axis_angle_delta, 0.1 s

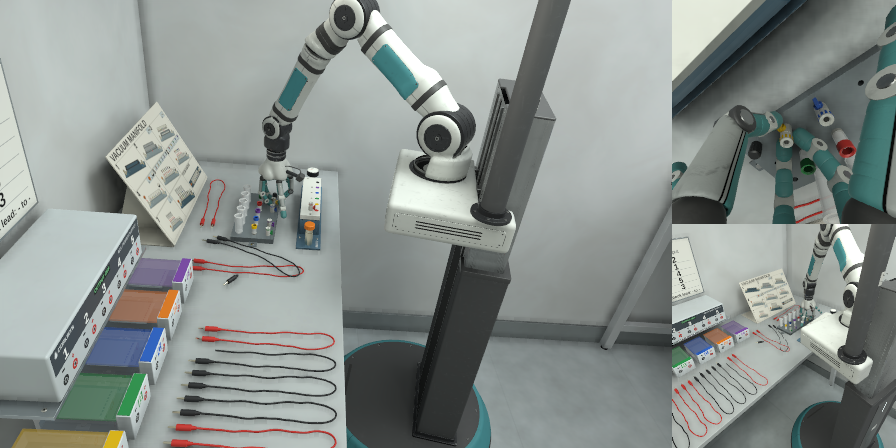R 534 -166 34, 0 0 -100, 98 20 0, 18, tips 0 -16 147, 112 -37 130, 10 14 147, -10 14 147, -113 -37 129. Base. Camera 143 1178 843, 12 -84 -53, -98 -19 9

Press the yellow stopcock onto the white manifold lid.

position: 0.0 0.0 0.1; gripper: 0.1; thumb: 0.0 0.4 -0.2; index: 0.0 0.0 0.0; middle: -0.3 -0.4 -0.1; ring: 0.3 -0.4 -0.1; little: 0.0 0.0 0.0
base: 0.0 0.0 0.0
